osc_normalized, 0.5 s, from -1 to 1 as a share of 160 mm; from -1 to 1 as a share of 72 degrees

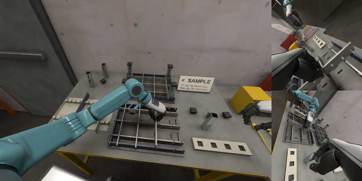R 462 -318 225, 0 1 -100, 50 87 1, 13, tips 15 33 124, 21 61 125, 5 60 125. L 455 27 98, 2 -5 -100, -20 98 -5, 0, tips 15 -39 124, 22 -53 126, 4 -54 125. Base. Head 18 44. Camera 119 26 607, 68 23 -70, 32 -95 0

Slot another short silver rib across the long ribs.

[0.000, 0.000, 0.000, 0.000, 0.000, 0.000, 0.74, 0.000, 0.000, 0.000, 0.000, 0.000, 0.000, 0.000, 0.000, 0.000, -0.007, 0.003, -0.062, -0.008, -0.003, 0.009, 1.00, 0.000, 0.000, 0.000, 0.000, 0.000, 0.000, 0.000, 0.000, 0.000, 0.000, 0.000, 0.000, 0.000, 0.000]
